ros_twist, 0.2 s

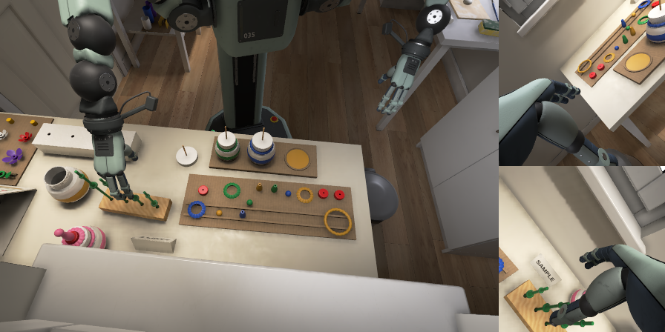R 522 -404 972, 0 0 -100, 97 -23 0, 79, tips 12 -7 104, 20 85 105, 5 85 105, -8 34 55. L 409 278 933, -8 -18 -98, -89 45 -1, 81, tips 13 16 100, 17 -93 103, 4 -96 102, -11 -97 98. Base. Camera 817 -226 1478, -45 14 -88, 25 97 2

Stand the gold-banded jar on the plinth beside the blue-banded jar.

right_twist: {linear: {x: -0.045, y: -0.230, z: -0.039}, angular: {x: 0.00, y: -0.01, z: -0.39}}
right_gripper: {position: 0.079}
right_thumb: {thumb_x: 0.000, thumb_y: 0.000, thumb_z: 0.000}
right_index: {index_x: 0.000, index_y: 0.000, index_z: 0.000}
right_middle: {middle_x: 0.000, middle_y: 0.000, middle_z: 0.000}
right_ring: {ring_x: 0.000, ring_y: 0.000, ring_z: 0.000}
left_twist: {linear: {x: -0.020, y: 0.178, z: 0.066}, angular: {x: 0.57, y: -0.34, z: -0.16}}
left_gripper: {position: 0.081}
left_thumb: {thumb_x: 0.000, thumb_y: 0.000, thumb_z: 0.000}
left_index: {index_x: 0.000, index_y: 0.000, index_z: 0.000}
left_middle: {middle_x: 0.000, middle_y: 0.000, middle_z: 0.000}
left_ring: {ring_x: 0.000, ring_y: 0.000, ring_z: 0.000}
cmd_vel: {linear: {x: 0.000, y: 0.000}, angular: {z: 0.00}}
